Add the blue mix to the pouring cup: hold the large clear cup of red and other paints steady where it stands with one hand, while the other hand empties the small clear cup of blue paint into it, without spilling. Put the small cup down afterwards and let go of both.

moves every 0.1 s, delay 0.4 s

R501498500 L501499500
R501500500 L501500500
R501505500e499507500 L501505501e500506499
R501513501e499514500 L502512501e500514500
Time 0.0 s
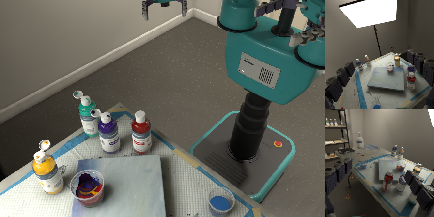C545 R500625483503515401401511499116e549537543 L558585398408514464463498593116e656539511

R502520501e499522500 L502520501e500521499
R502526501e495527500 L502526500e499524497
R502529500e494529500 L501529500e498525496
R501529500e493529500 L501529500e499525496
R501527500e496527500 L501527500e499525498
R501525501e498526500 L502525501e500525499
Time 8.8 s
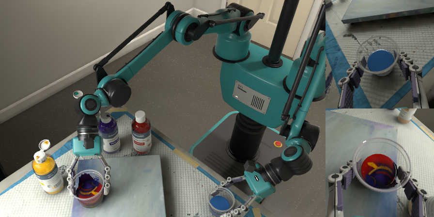C545 R443702364504565424400500494085e516634483 L542713359422558478474500596068e615598421

L498490501
L492481500
L484474499
L473468498500501500500
L464465498
L456465497498502500500
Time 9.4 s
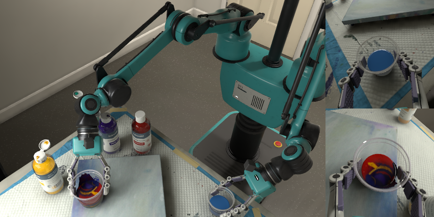C545 R443702364504565424400499494083e516634483 L542712359422558478474500596067e615597422

L451467496497502501500
L448469496495504500500
L447471496493505500500
L446473496491507500500
L445475496490507500500
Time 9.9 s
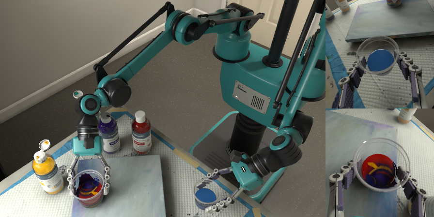C545 R443702364504565424400499494083e516634483 L530699358422559480475500597067e614591430

L444477495489508499500
L443479495488508499500
L443480495487509499500
L442482496487509499500
L442484496486510499500
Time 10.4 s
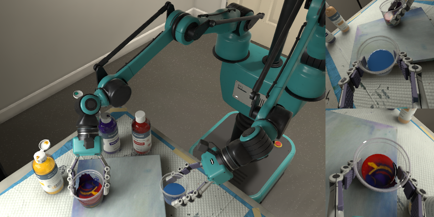C545 R443702364504565424400500494083e516634483 L507688356421558480483510598067e607591434

L442487496486510499500
L441489495485510499500
L441491495485510499500
L442494495485510499500
L444497496486510499500
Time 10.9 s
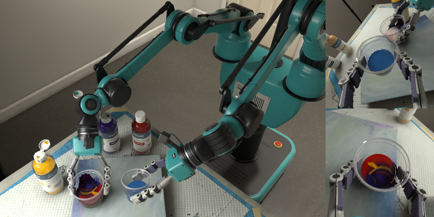C545 R443702364504565424400499494083e516634483 L479679354420556481498530595067e598597434

L451500496487508500500
L459502497489507500500
L472502498492505500500
L482502499495503500500
L492501499497501501500
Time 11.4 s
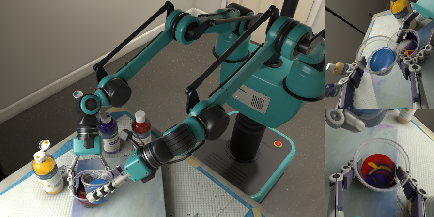C545 R443702364504565424400500494083e516633483 L453677352418555482513549586067e585612431

hold
hold
hold
hold
hold
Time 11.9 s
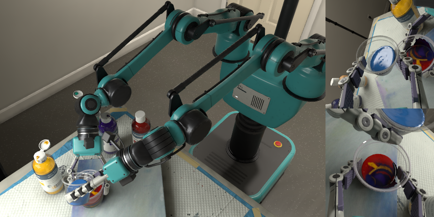C545 R443702364504565424400500494083e516633483 L443678351417553481518557580067e578625429

hold
hold
hold
hold
hold
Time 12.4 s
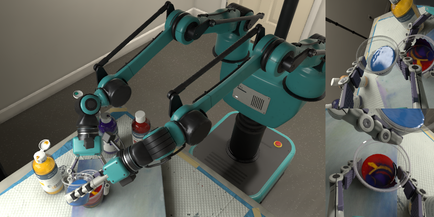C545 R443702364504565424400500494083e516633483 L443678351417553481518557580067e578625429

hold
L501498500
hold
hold
hold
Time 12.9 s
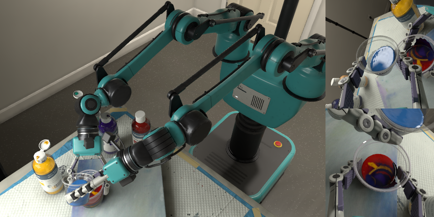C545 R443702364504565424400500494083e516633483 L443678351417553481518557580067e578625429

hold
hold
hold
hold
L501498500498502500500
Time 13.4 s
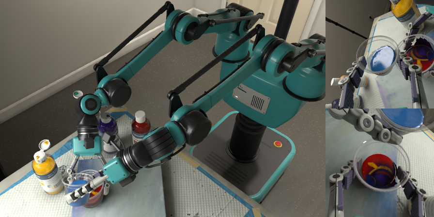C545 R443702364504565424400500494083e516633483 L443678351417553481518557580067e578625429

L500498499496503500500
L499498499492506500500
L498498498489508501500
L497498498486510501500
L497498498483511501500
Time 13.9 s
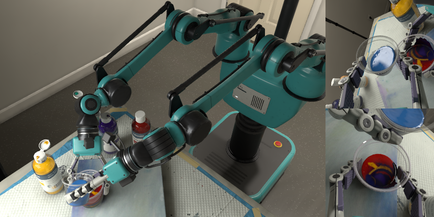C545 R443702364504565424400500494083e516633483 L443678351417553481519558579067e578625429

L497498499483511501500
L498497500483511501500
L498497500484510501500
L498497501485509502500
L498497501486509502500
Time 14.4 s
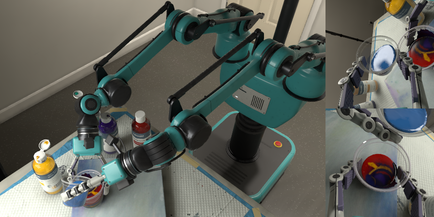C545 R443702364504565424400500494083e516633483 L441678350415549483527570566067e578628428

L499497501486508502500
L499496501486508501500
L500496502486508501500
L500496503486508501500
L500496503486508502500
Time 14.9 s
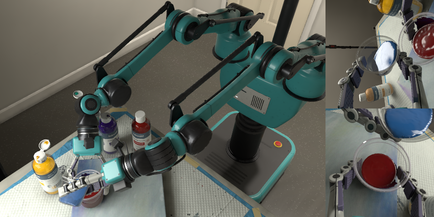C545 R443702364504565424400500494083e516633483 L440678350411543485534585541067e578630427

L500495503485508502500
L500495503485508502500
L501495504485507502500
L501494505485507502500
L501494505485507502500
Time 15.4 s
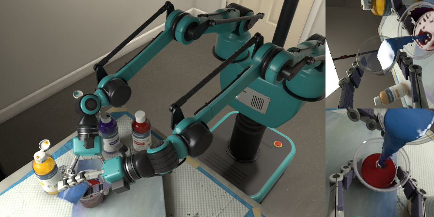C545 R443702364504565424400500494083e516633483 L439677350409539487536591520067e578630426

L501494505485507502500
L502494505485507502500
L502494505484507502500
L502494506483508503500
L503494507482508503500
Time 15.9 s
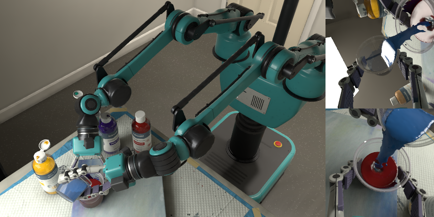C545 R443702364504565424400500494083e516634483 L439675352406533489534594492067e579629426

L503494507480508503500
L504494507479508503500
L504495507479508503500
L504495507479507504500
L504496507481506504500
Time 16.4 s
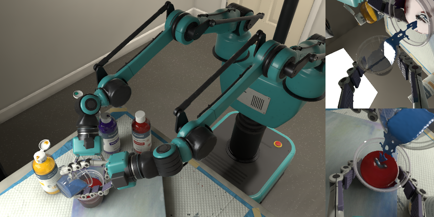C545 R443702364504565424400500494083e516634483 L440673354404527493528590465067e579628426

L504496506483505503500
L504497504487504502500
L503497503491503501500
L502498502495502501500
hold
